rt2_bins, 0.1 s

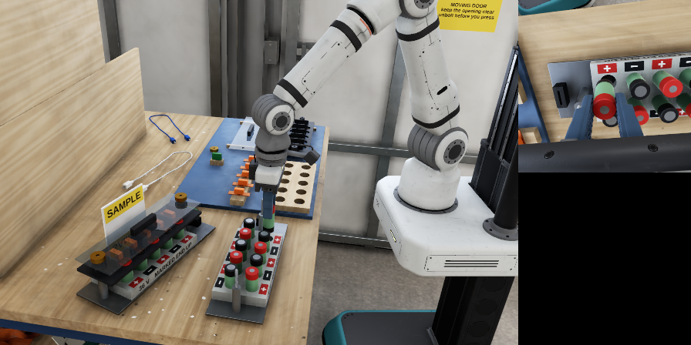R 489 182 106, 0 0 -100, 22 98 0, 25. Camera 550 1066 667, -4 -88 -47, -100 3 2

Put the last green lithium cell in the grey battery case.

0 128 129 127 128 128 128 255
